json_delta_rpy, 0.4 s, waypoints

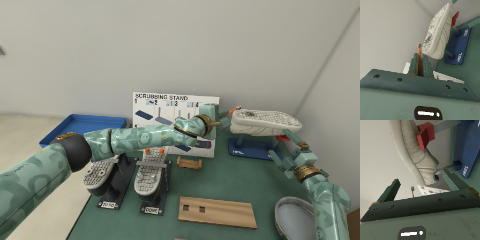R 591 -320 983, 96 28 -2, -4 9 -100, 110. L 602 -92 1089, 75 -63 -21, -38 -16 -91, 10. Base. Head 8 39. Camera 137 11 1429, 77 11 -63, 14 -99 0

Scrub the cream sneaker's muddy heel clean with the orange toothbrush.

{"right": {"position": {"x": 17.9, "y": -25.3, "z": -10.5}, "rotation": {"roll": -4.1, "pitch": -1.5, "yaw": -9.6}}, "left": {"position": {"x": 3.0, "y": -20.1, "z": -9.0}, "rotation": {"roll": 12.8, "pitch": -11.2, "yaw": -6.9}, "grip": 0.00}, "head": {"pan": -0.6, "tilt": 0.0}}
